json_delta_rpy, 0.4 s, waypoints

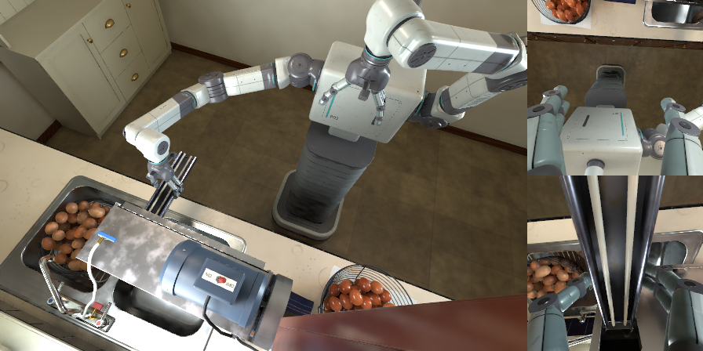R 585 -576 236, 21 0 -98, 3 100 1, 68, tips 0 -40 145, 12 46 146, -12 45 147. L 335 -59 638, 0 0 -100, 0 -100 0, 126, tips 0 75 145, 12 -74 147, -12 -74 147. Camera 875 -124 1163, -46 -13 -88, -35 93 5

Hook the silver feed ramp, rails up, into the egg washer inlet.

{"right": {"position": {"x": 0.2, "y": -0.4, "z": 0.1}, "rotation": {"roll": -0.1, "pitch": -3.3, "yaw": 0.0}, "grip": 0.59, "thumb": {"thumb_x": 0.0, "thumb_y": -2.8, "thumb_z": 0.1}, "index": {"index_x": 0.0, "index_y": 2.9, "index_z": -0.1}, "middle": {"middle_x": 0.0, "middle_y": 2.9, "middle_z": 0.0}}, "left": {"position": {"x": 0.6, "y": -0.4, "z": -0.1}}}
